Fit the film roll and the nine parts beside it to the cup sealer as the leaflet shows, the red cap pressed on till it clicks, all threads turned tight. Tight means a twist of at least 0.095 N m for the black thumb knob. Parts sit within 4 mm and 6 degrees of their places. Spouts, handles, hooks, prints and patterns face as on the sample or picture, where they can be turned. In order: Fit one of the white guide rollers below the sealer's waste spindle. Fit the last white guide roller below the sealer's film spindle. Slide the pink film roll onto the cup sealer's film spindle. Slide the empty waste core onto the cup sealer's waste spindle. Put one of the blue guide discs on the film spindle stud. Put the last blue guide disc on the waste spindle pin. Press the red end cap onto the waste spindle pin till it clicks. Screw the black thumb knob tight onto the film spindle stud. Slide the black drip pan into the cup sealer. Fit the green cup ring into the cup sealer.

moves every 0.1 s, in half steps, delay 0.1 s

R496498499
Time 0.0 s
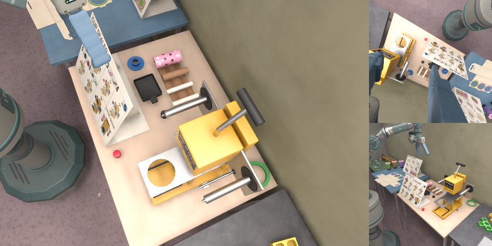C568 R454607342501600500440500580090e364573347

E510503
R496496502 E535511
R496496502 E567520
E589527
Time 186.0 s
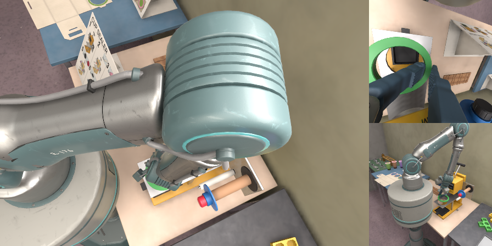C568 R493704303489593536477463590014e512551280

hold
hold
R496510501
R496524501
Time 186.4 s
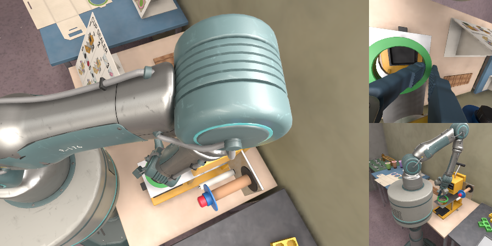C568 R493706305490593535478463590014e514553282

R496530501500500502500
R498526500
R496520499
R496514499
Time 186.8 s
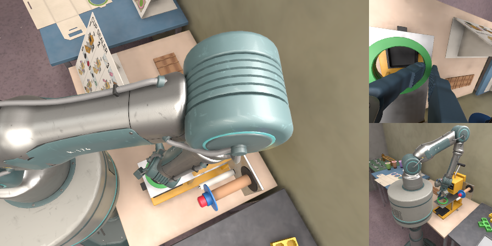C568 R493712305489593535478463590014e517559282

hold
hold
R496498501
hold
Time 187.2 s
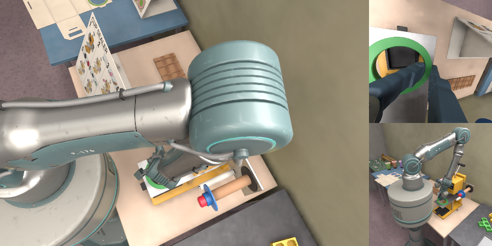C568 R493714305489593535478463590014e518561282

hold
R498500500499500498500
R498502500
hold
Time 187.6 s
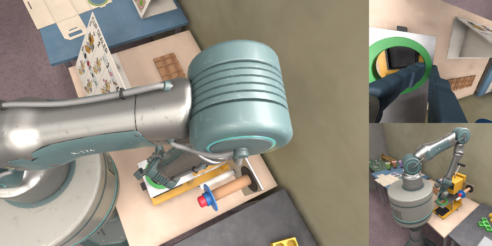C568 R493714305489593535478463590014e518562283

R498498501500500498510
R498498501500500500509
hold
R498498501500500500500
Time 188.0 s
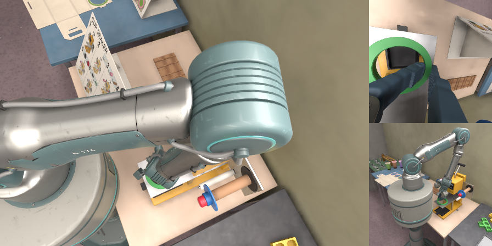C568 R493714305490593535478463590014e518562283

hold
hold
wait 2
R499484498
R498468493
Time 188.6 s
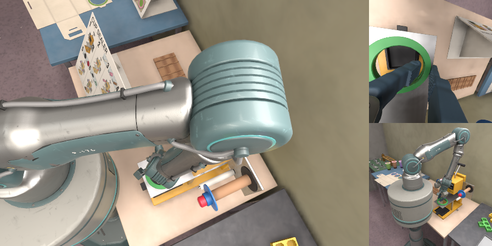C568 R493714305490593535478463590023e518562283

R490446483
R482438475500498500500
R485450476
R495476486502500500500
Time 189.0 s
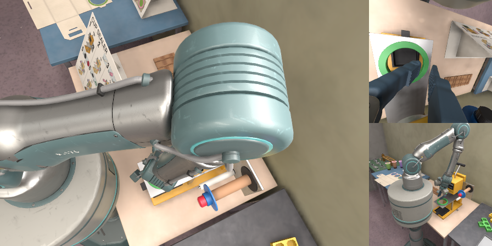C568 R491704301490593535477463590023e514552279

R508502502
R518516511500502502500
R512514509
R503504505498500500500
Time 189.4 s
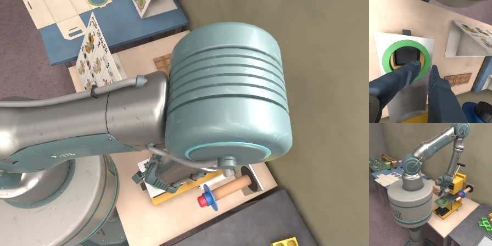C568 R494705302489593536478463590023e513551278

hold
hold
hold
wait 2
R498500500
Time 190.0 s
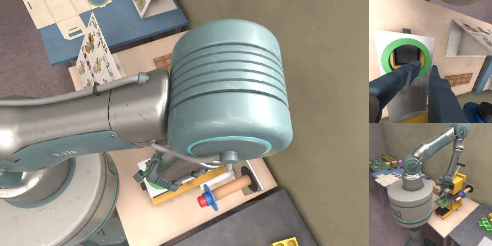C568 R494705302490593535478464590023e513551279

hold
hold
hold
R496494491
R496486476500500500537
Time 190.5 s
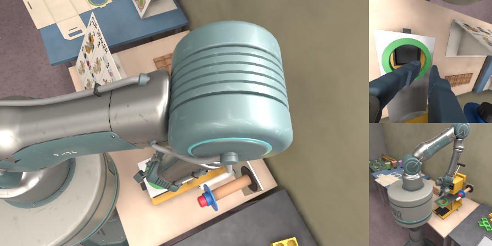C568 R494705302490593535478464590023e513552279

R493476455
R491468438
R489462429
R490464432
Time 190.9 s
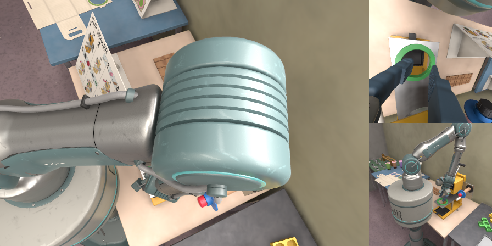C568 R493701294490593535478463590052e510547269

R492472449
R494482466
R494490484
hold
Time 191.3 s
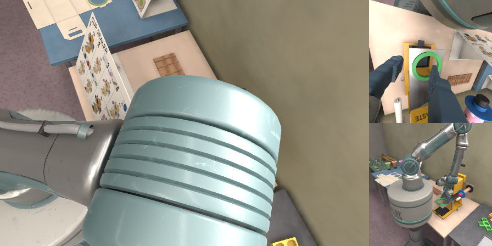C568 R492696282490593535478463590060e503541258

hold
hold
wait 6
R498498500
hold
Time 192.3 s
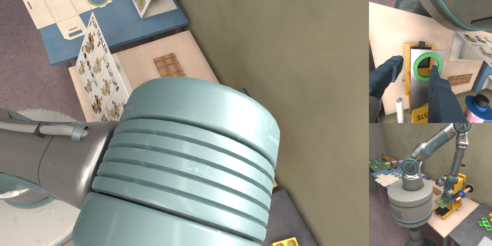C568 R492695282489593535478464591060e503541258

hold
hold
hold
hold
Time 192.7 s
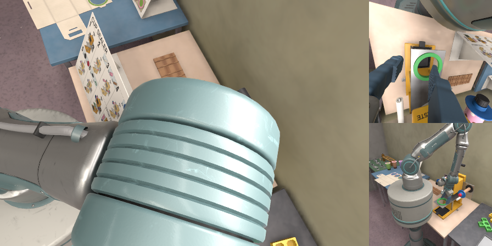C568 R492695281489593535478464590060e502541258

done
